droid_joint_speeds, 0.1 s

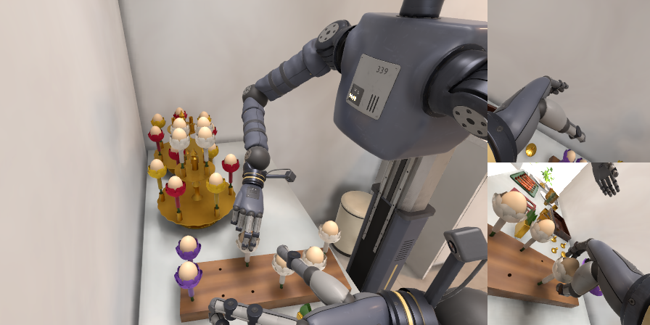R joints 41 39 -88 111 10 -22 26, 395 33 143, 28 31 -91, 26 89 38, 62, tips 15 8 124, 24 85 125, 6 85 125, -10 40 66, -22 39 60. L joints -40 62 24 124 51 0 90, 479 323 407, 54 -83 -16, -84 -53 -10, 96, tips 15 12 123, 21 -106 124, 4 -106 125, -13 -107 122, -28 -104 102. Torso joints 825. Base. Camera 554 507 691, -24 -81 -53, -96 26 3

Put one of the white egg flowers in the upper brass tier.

[-0.02, -0.01, 0.00, -0.04, -0.02, 0.02, 0.00, 0.45, 0.000, 0.016, 0.000, 0.000, -0.018, 0.000, 0.000, -0.017, 0.000, 0.000, 0.000, 0.000, 0.000, 0.000, 0.000, 0.00, 0.00, 0.00, 0.00, 0.00, 0.00, 0.00, 0.00, 0.000, 0.000, 0.000, 0.000, 0.000, 0.000, 0.000, 0.000, 0.000, 0.000, 0.000, 0.000, 0.000, 0.000, 0.000, 0.000, 0.000, 0.000, 0.00]
